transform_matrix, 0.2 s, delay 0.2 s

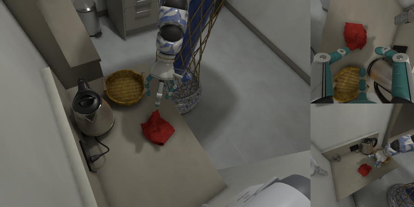R 421 -590 180, 40 -30 -87, -17 -95 25, 70, tips 0 -43 146, 37 22 147, -37 22 147. Camera 663 -805 736, -35 31 -88, 48 87 11
matrix: 0.902 -0.171 0.397 0.421 -0.049 -0.953 -0.299 -0.590 0.429 0.250 -0.868 0.180; gripper: 0.070; thumb: 0.000 -0.043 0.146; index: 0.037 0.022 0.147; middle: -0.037 0.022 0.147

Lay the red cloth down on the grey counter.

done
